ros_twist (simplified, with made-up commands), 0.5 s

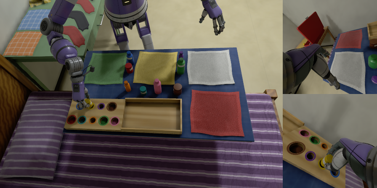R 485 -369 78, 1 1 -100, 94 -34 0, 24, tips 16 26 124, 24 66 126, 6 64 125, -10 43 56. L 363 359 243, 0 0 -100, -94 -34 0, 96, tips 15 12 123, 21 -106 124, 4 -106 125, -13 -107 122. Base. Camera 1094 -92 992, -52 2 -85, 25 96 -13

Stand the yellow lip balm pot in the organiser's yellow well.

right_twist: {linear: {x: 0.001, y: 0.000, z: -0.010}, angular: {x: 0.00, y: 0.00, z: 0.00}}
right_gripper: {position: 0.010}
right_thumb: {thumb_x: 0.000, thumb_y: 0.000, thumb_z: 0.000}
right_index: {index_x: 0.000, index_y: 0.000, index_z: 0.000}
right_middle: {middle_x: 0.000, middle_y: 0.000, middle_z: 0.000}
right_ring: {ring_x: 0.000, ring_y: 0.000, ring_z: 0.000}
left_twist: {linear: {x: 0.000, y: 0.000, z: 0.000}, angular: {x: 0.00, y: 0.00, z: 0.00}}
left_gripper: {position: 0.096}
left_thumb: {thumb_x: 0.000, thumb_y: 0.000, thumb_z: 0.000}
left_index: {index_x: 0.000, index_y: 0.000, index_z: 0.000}
left_middle: {middle_x: 0.000, middle_y: 0.000, middle_z: 0.000}
left_ring: {ring_x: 0.000, ring_y: 0.000, ring_z: 0.000}
cmd_vel: {linear: {x: 0.000, y: 0.000}, angular: {z: 0.000}}
